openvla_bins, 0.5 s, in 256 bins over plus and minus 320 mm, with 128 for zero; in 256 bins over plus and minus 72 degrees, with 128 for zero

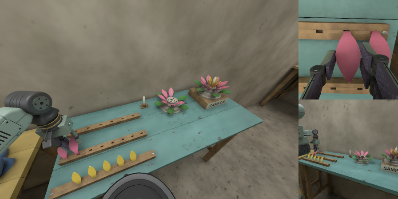R -348 195 452, 0 76 65, -93 24 -28, 37. Base. Camera 1349, 0 -76 -65

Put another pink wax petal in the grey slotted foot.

144 99 115 128 105 109 77 128 128 128
